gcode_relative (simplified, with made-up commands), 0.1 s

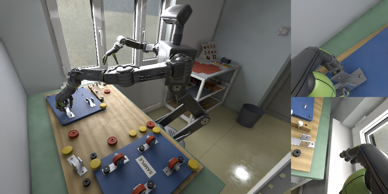R 480 -337 175, -1 0 -100, 99 16 -1, 96, tips 15 -12 123, 21 106 124, 4 106 125, -13 107 122, -28 104 102. L 706 184 59, -3 0 -100, -83 -56 3, 23, tips 15 -27 124, 22 -65 125, 6 -65 126, -10 -43 56, -22 -42 51. Base. Camera 364 882 565, -16 -84 -52, -99 14 8

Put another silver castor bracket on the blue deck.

T2 G91 G1 X0.5 Y-0.2 Z-0.6 A0.0 B0.0 C0.0 S8.3
T2 M100 (thumb) -1.4 15.9 8.9
T2 M100 (index) 1.3 -8.5 3.8
T2 M100 (middle) 0.6 -8.3 5.1
